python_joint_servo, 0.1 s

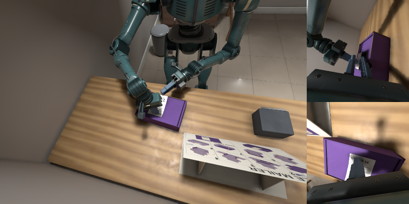R joints 60 28 -54 76 69 -90 24, 557 -147 89, 4 25 -97, 23 -94 -24, 0. L joints 8 4 -45 104 7 -25 -82, 451 -124 109, 68 -72 -14, -17 2 -98, 16. Torso joints 419. Base. Camera 829 -35 726, -45 -19 -88, -15 98 -13
right.servo_j([1.046, 0.490, -0.949, 1.318, 1.211, -1.578, 0.424])
right.gripper.move(0.000)
left.servo_j([0.146, 0.078, -0.789, 1.822, 0.129, -0.434, -1.427])
left.gripper.move(0.016)
torso.move(0.419)
base.move(0.000, 0.000, 0.000)

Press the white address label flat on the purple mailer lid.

right.servo_j([1.046, 0.489, -0.950, 1.315, 1.209, -1.577, 0.423])
left.servo_j([0.136, 0.167, -0.777, 1.908, 0.169, -0.449, -1.407])
